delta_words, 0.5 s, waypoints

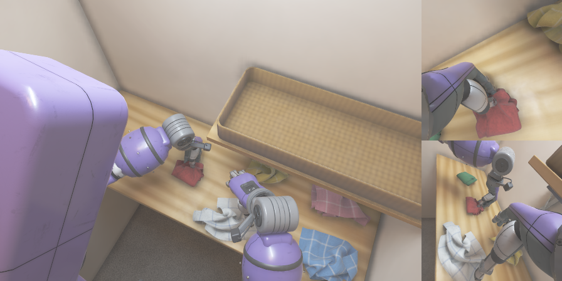R 36 785 258, 0 100 0, -40 0 92, 96, tips 15 -12 123, 21 106 124, 4 107 125, -13 107 122. L -103 922 431, -10 90 -42, -23 -44 -87, 0, tips 15 -44 122, 23 -58 125, 4 -58 125, -13 -53 122. Base. Camera 1748, -4 87 49, 100 5 0

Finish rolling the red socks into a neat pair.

R right 0t500500500i500500500m500500500r500500500 L left 8 up 18 tipaway 8 cw 1 tipright 2t507465478i497527487m501514494r500501500 B500500500
